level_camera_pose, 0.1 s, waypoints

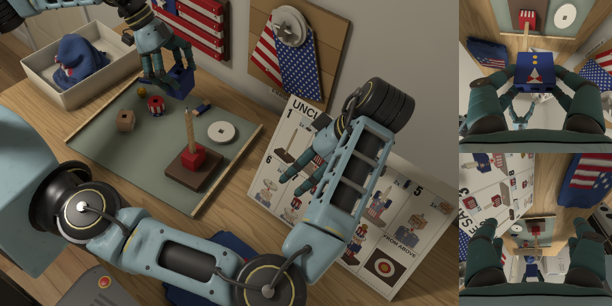R 152 637 463, -30 93 23, -60 0 -80, 112, tips 19 -66 131, 19 66 131, -19 66 131, -19 -66 131. L -119 626 696, 46 85 -25, 48 0 88, 49, tips 19 32 130, 19 -34 131, -19 -33 131, -19 32 131. Base. Camera 935, 0 80 61, 100 1 0
R538659366470593523440500420112t500500500i500500500m500500500r500500500 L470657424546585475548500588049t500500500i500500500m500500500r500500500 B500500500

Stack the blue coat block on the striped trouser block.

L474658414546585472552500585035t500474492i500543482m500541483r500460484
